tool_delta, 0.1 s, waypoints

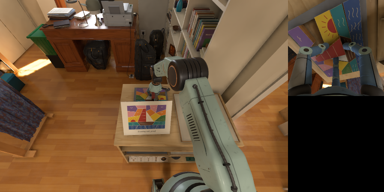R 80 746 564, 0 100 1, -79 1 -61, 43, tips 0 -29 147, 25 15 146, -26 15 147. Base. Camera 798, 0 80 60, 100 0 0

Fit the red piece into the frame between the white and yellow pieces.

R500500502501500500485t500503499i498499499m503497499 B500500500
